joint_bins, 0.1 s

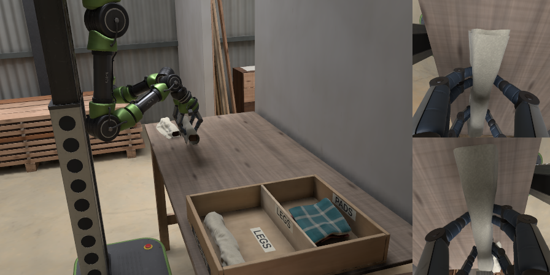R joints -29 -17 130 -16 -75 -149, 382 -75 127, 2 10 -99, -100 2 -2, 30, tips 0 -23 146, 12 24 147, -12 23 147. L joints -35 -13 127 -18 -76 -146, 383 35 125, 1 -10 -99, 100 -2 1, 28, tips 0 26 145, 12 -19 147, -12 -20 147. Torso joints 727. Base. Camera 67 -1649 685, 22 91 -35, 97 -25 -4

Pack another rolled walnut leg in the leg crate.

133 132 128 132 125 123 31 128 128 128 128 128 128 128 128 128 127 133 126 127 124 129 28 128 128 128 128 128 128 128 128 128 128 128 128 128
